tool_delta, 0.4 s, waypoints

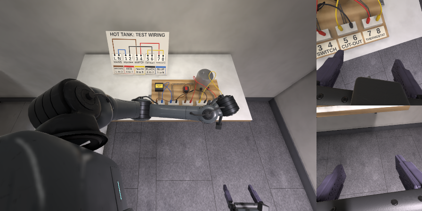R 349 707 -50, 9 65 75, 99 -14 0, 94. L 318 667 325, 25 89 38, 89 -5 -45, 94. Base. Head 71 63. Camera 1698, 0 89 45, 100 0 0

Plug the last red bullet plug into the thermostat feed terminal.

R500499500 L499496496507502499499 B500500500 E499500
